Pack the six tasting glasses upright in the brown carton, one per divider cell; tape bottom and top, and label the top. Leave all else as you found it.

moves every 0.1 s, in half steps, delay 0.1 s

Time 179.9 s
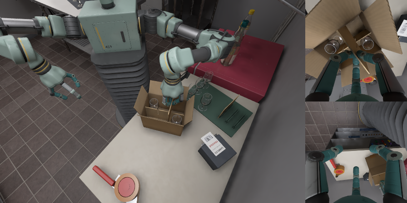C556 R399623351521598499590481540075t500455646i540523646m461523646e324555382 L513636343502600498595497470000t500510646i506496645m494496645e565593387

L500540500
L501548501
L500552503
L500550503i493514492m509513491
L500546503
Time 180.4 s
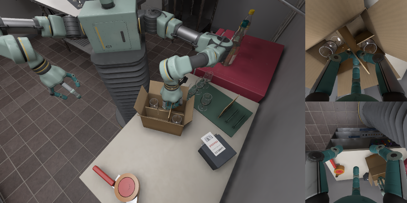C556 R399623351521598499590481540075t500455646i540523646m461523646e324555382 L513645342502600498596497472000t500510646i506496645m494496645e565598387

L501542501
L502542504500502500500
L502542504
L502544504t499482489i494514493m508513492
L503536503
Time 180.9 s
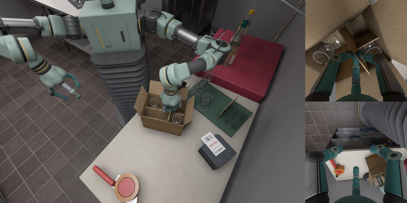C556 R399623351521598499590481540075t500455646i540523646m461523646e324555382 L513653343502600498596497472000t500510646i506496644m494497645e566603388

hold
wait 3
L502502504t499486492i495510495m506510494
Lt500495498i498504499m502504499
Lt500501500i501500500m499500500
L503496503t500502500i502499500m498499500
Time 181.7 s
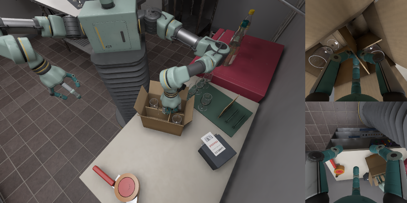C556 R399623351521598499590481540075t500455646i540523646m461523646e324555382 L513656343502600498596497472001t500510646i506496645m494496645e566606388

L503472503t500503500i503499500m497499500
L501442501t500504500i504498500m496498500
L497410503t500510500i511494501m489494501
L495390506t500508500m491495501
L505380510500504500500m493496501
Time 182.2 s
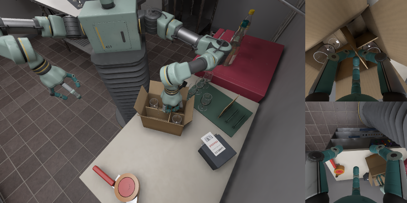C556 R399623351521598500590481540075t500455646i540523646m461523646e324555382 L513649343502600498596497472012t500517647i511493645m489493645e566601388

L526382513500510500500
L572414519500520500500i501500501
L615450526501528501500i501500501m499499500
L646480530501534501500
L659494530501536501500
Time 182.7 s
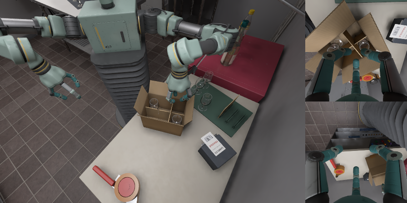C556 R399623351521598499589481540075t500455646i540523646m461523646e324555382 L522629345502600498593497463027t500522646i519489646m482489646e570588394

L660502532503536500500
L657510529503534500500
L656524528503532500500
L653536528500528500500
L652546529500526500500
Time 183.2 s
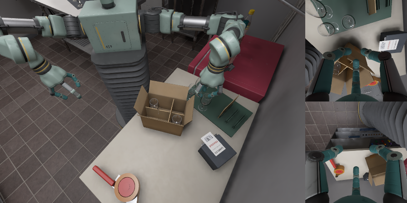C556 R399623351521598499590481540075t500455646i540523646m461523646e324555382 L555630350500600499581499441028t500522646i519489647m481489646e581587415

L649550529500524500500
L647552528501524499500
L639556526501522499500
L606568520501518499500
L567574515
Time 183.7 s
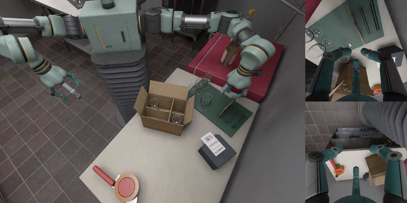C556 R399623351521598499590481540075t500455646i540523646m461523646e324555382 L587641355499600500569501428028t500522646i519489647m481489646e584591426

L530556508
hold
hold
L497498503499500499500
hold
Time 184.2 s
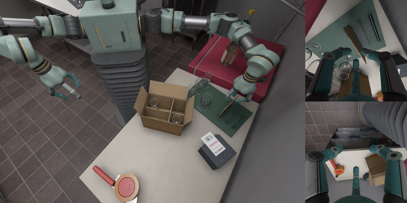C556 R399623351521598499590481540075t500455646i540523646m461523646e324555382 L596652357500600500566501425028t500522646i519489647m481489646e584593427

hold
hold
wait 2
L496494502
hold
L496494502
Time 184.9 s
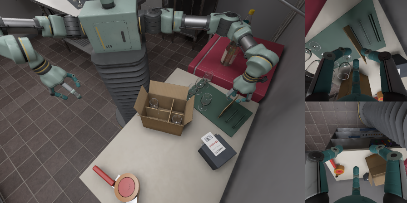C556 R399623351521598499590481540075t500455646i540523646m461523646e324555382 L596652357500600500566500425028t500522646i519489647m481489646e584593427

L496496502
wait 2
L497510503
L496524504
L497530506
L497530506
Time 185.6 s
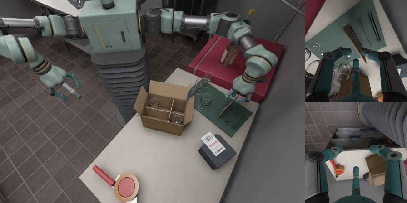C556 R399623351521598499590481540075t500455646i540523646m461523646e324555382 L595653357500600500566500425028t500522646i519489647m481489646e584594427

L497528503
L497526503
L497522500
L499518501
hold
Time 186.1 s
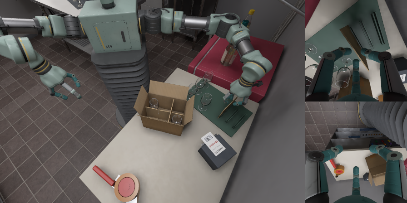C556 R399623351521598499590481540075t500455646i540523646m461523646e324555382 L595660357500600500566500425028t500522646i519489647m481489646e584595427

hold
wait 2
L499496501t500496500i496502500m503502500
L499496499t500495500i495503500
Lt500495500m503502500
L500496500t500495500i495503500m504502500
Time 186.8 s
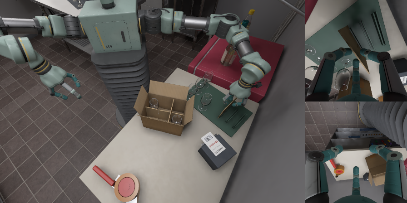C556 R399623351521598499590481540075t500455646i540523646m461523646e324555382 L595662357500600500566500425023t500519647i517490647m483490646e584596427

L500496500t500495500i495503500m504502500
Lt500495500i495503500m504502500
Lt500495500i495503499m504503500
L497490503t500495500i495503499m504503500
L497468503t500499500i499501500m504503500
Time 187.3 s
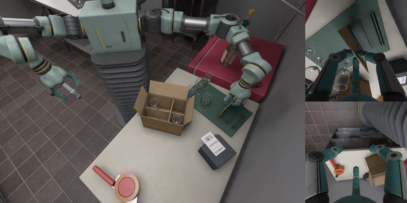C556 R399623351521598499590481540075t500455646i540523646m461523646e324555382 L596662357500600500566500425009t500512647i510494647m488493646e584596426

L496438502t500501500m504503500
L493404496m505503499
L490380491m505503499
L488368486t500492496i492505495m506504496
L485364487t500485492i484509490m512507491
